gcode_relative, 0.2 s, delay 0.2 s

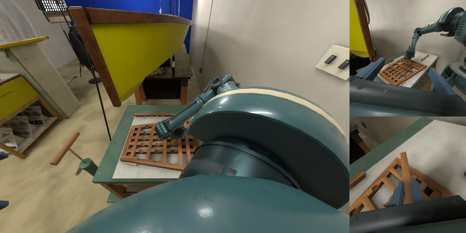R 300 -456 93, -6 -78 -62, -100 3 6, 19. L 446 97 335, -25 -97 -7, -94 26 -21, 110. Base. Head -53 43. Camera 79 -66 613, 44 -58 -69, -80 -60 0

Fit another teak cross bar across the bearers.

T1 G91 G1 X33.6 Y35.4 Z-0.1 A-0.4 B0.5 C7.7 S0.0
